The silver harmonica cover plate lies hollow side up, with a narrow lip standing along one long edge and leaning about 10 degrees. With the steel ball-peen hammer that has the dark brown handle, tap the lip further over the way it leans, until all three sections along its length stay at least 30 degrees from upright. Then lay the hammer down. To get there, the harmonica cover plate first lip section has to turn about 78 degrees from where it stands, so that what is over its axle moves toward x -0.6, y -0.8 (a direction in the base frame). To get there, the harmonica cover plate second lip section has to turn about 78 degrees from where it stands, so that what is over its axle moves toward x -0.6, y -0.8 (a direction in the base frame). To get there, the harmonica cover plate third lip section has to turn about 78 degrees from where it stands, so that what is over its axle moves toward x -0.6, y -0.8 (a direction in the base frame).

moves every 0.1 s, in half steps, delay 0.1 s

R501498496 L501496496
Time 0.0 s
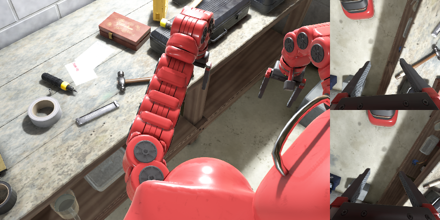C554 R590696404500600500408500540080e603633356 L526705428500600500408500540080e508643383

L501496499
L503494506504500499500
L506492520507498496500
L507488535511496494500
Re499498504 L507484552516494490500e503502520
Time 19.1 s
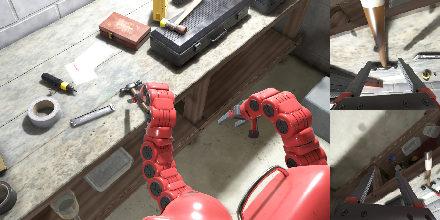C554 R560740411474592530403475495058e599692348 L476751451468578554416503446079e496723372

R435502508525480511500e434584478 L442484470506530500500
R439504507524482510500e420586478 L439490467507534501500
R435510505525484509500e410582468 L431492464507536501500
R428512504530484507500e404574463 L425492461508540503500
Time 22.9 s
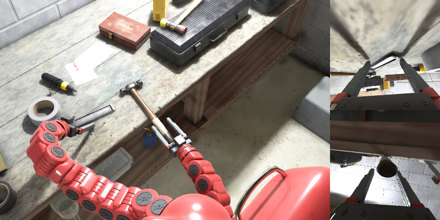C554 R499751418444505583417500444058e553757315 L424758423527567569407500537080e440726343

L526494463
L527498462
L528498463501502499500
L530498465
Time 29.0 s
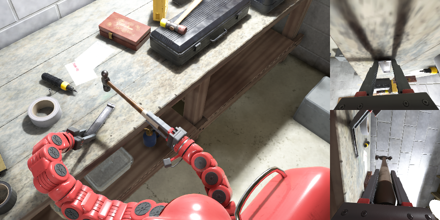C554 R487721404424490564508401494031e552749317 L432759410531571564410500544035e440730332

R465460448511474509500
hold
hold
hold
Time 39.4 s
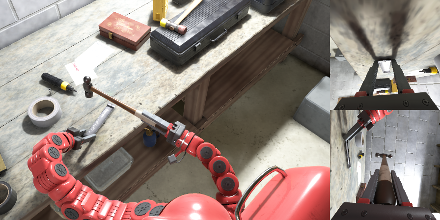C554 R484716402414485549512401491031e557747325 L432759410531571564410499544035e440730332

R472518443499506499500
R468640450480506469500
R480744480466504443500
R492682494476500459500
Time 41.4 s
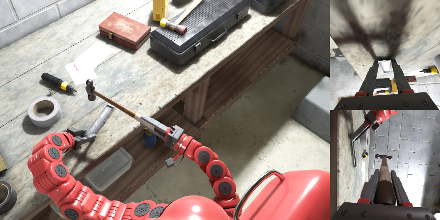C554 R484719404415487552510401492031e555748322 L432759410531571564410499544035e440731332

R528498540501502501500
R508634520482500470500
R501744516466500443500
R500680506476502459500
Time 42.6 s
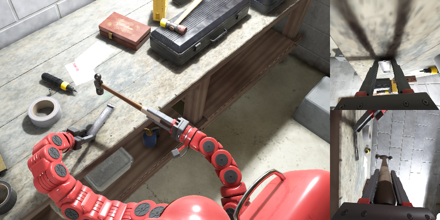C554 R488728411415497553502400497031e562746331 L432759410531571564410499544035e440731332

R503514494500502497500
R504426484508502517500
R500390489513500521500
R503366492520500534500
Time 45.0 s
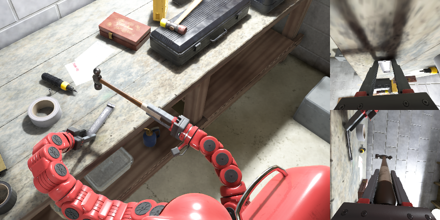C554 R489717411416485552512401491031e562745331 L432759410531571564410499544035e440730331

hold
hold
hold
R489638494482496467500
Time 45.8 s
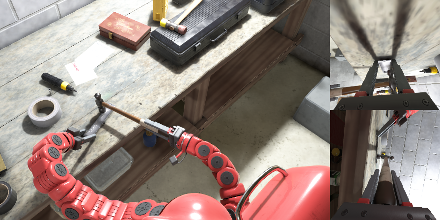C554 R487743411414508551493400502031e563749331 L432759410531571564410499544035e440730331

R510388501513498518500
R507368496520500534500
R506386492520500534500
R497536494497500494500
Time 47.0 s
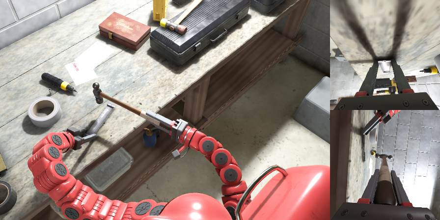C554 R488723411414493550505400495031e563745332 L432759410531571564410499544035e440730331

R493690499473502456500
R493664499478500463500
R504516499499500499500
R508426497508498517500
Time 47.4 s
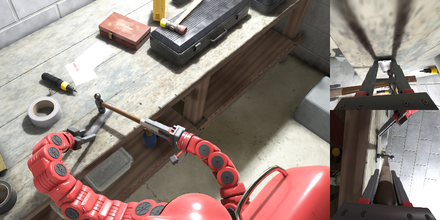C554 R487743411414508551493400502031e563748331 L432759410531571564410500544035e440730331

R508388500513498518500
R507368496521500533500
R504386490520500534500
R496536493496500496500
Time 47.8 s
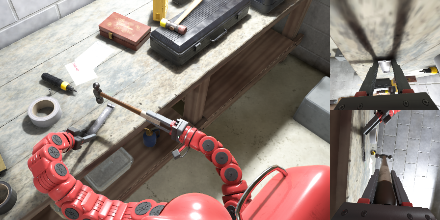C554 R488726411414496550503400496031e564745332 L432759410531571564410499544035e440730331

R492690497473500456500
R496666499476502462500e499532499 Le500502503
R504516499500500497500e500512503 Le501502504
R510424499508500517500e500492506 Le501504504
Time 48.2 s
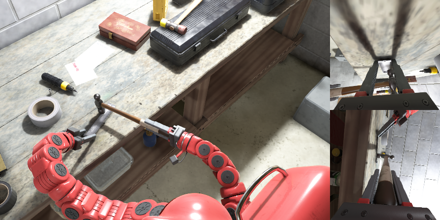C554 R487743411414508551493400503031e563748331 L432759410531571564410500544035e440730331

R508386500513500518500e500472514 Le499502501
R506368494521500533500e500480506
R504386490520500534500e499492501
R497534494496500496500e500512500
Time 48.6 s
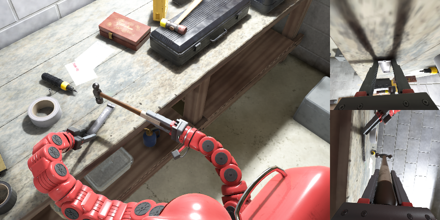C554 R488726411414496550503400496031e563746332 L432759410531571564410499544035e440730332

R493690499473500456500
R496666499476500462500
R504516499500500497500
R510424496508500517500
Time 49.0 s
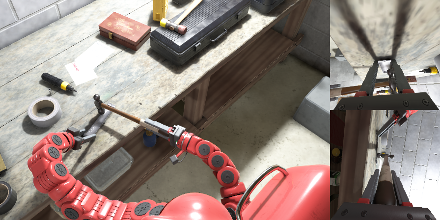C554 R487743411414508551493400503031e564748332 L432759410531571564410499544035e440730331

R507388499514500520500
R506368494521500533500
R506360492522500540500
R507388493517500531500
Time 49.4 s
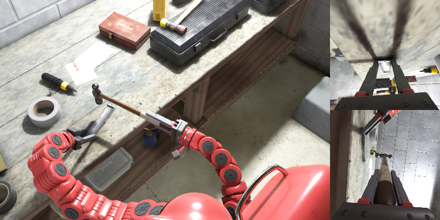C554 R488726411414496550503400496031e563746332 L432759410531571564410499544035e440730331

R507434496
hold
hold
hold
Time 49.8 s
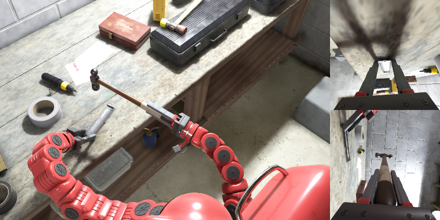C554 R489715411415486550511401492031e563743333 L432759410531571564410499544035e440730331

hold
R518514510500514503500 L501498499500500500536
R537536526497526500500 L499498499
R554554537496538499500 L489496500503500497500
R558554541496540499500 L476494501507502496500
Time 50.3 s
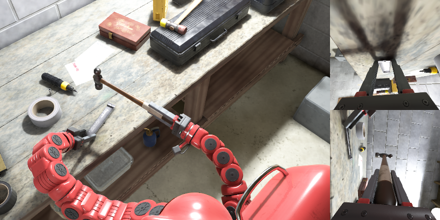C554 R491719413418487556510401493031e562745330 L432759410531571564410499544037e440730332

R559556543496540499500 L467494504507500496500
R558558541496540496500 L462494507507500499500
R556556540496538496500 L460494511504496499500
R552556536497536497500 L460494514503494500500
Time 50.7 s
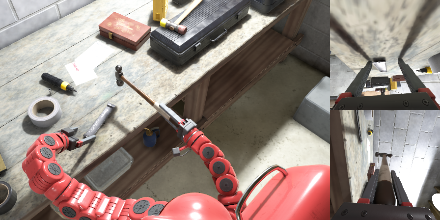C554 R501729421433494574505400496031e559749324 L427759411533568566410500544071e438728333

R542556526499528499500 L462496515500492500500
R530558516500520500500 L462496515501492501500
R518556510 L463494520501492501500
R508550503504504499500 L463498520500492500500
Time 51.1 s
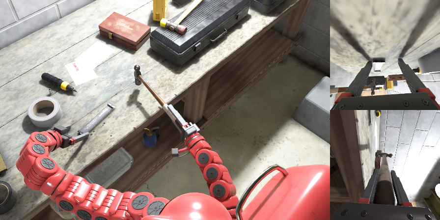C554 R508740426447498585501400499031e558752321 L420758414531567568409500542071e436724337

R500534497511500489500 L466496522499492501500
R494516491520496475500 L467492521499492501500
R486504489530496459500 L477480508
R486500489534496449500 L484464493501496501500
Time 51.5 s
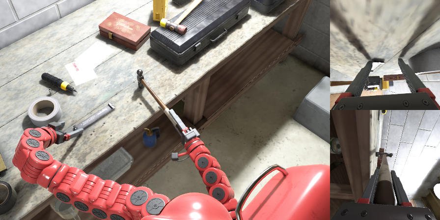C554 R509747427448497586496400493031e559758321 L414758418528567569407500538071e435720342

R486502489538496442500 L489448480
R485504487541496439500 L490438473
R485510487544496437500 L490428467
R485512487544496437500 L489420463
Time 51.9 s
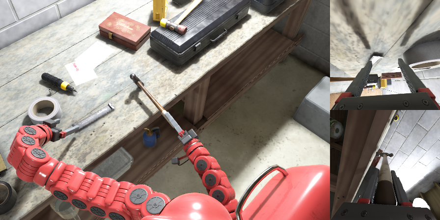C554 R507748425445495583466411472030e562762322 L412751416527567570407500536071e434715341

R486514489546496438500 L487416462
R487516490546496441500 L487418465
R489520491546498441500 L492440472
R490524493546498441500
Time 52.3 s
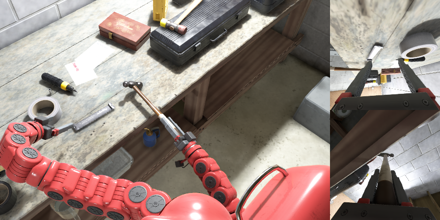C554 R504751423440494580439439449030e567765324 L410738410526567570407499536071e432706338

R492526494546500444500 L499488493
R496526496544500448500
R497522497538502454500
R497518497531502463500 L503496497
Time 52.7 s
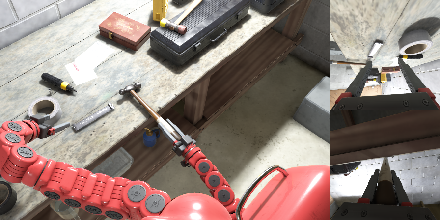C554 R502755422437493577426478437030e568767325 L409735409527567569407500536071e431703337

R499512499519502476500
R500508500509502486524
hold
hold
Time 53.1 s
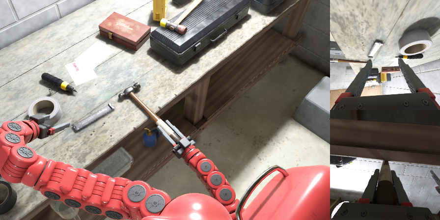C554 R502758421435493576424499435030e568767324 L409734408527567570407500536071e431703337

L500498497
R503494494
R513478485
R520458472499500499500
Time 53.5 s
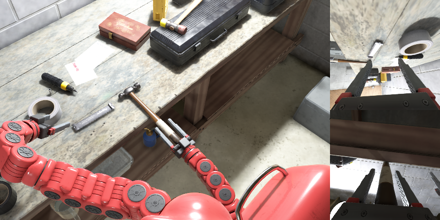C554 R502758422436494577423501436054e568767324 L409735409527567569407500536071e431703337

R524442462497500497500 L501496499
R524436456494500494500e535486487
R527438456487500490500e520482486
R536438459480500486500e509472492
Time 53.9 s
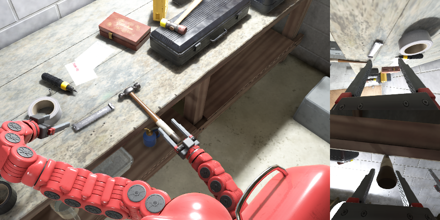C554 R505751417436497576424501436054e574766323 L409735409527567569407500536071e431703337

R540438461476500482500
R540442461475500480500
R533456470480502483500
R520474480
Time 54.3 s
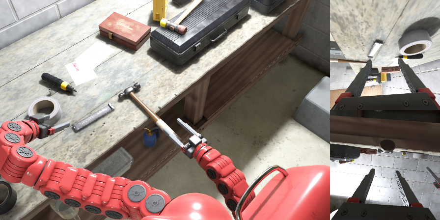C554 R511741410436512576423500436054e576760322 L409735409527567570407500536071e431703337

R509490492
hold
hold
hold
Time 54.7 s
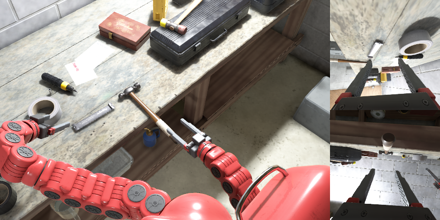C554 R513738408438519576423501436054e576757323 L409735409527567569407500536071e431703337

hold
hold
hold
hold
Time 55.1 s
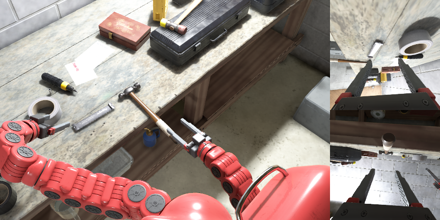C554 R513738408438519576423501436054e576757323 L409735409527567569407500536071e431703337

hold
hold
hold
hold
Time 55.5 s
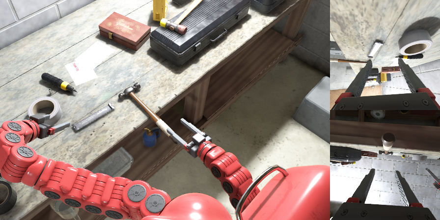C554 R513738408438519576423501436054e576757323 L409735409527567569407500536071e431703337

done
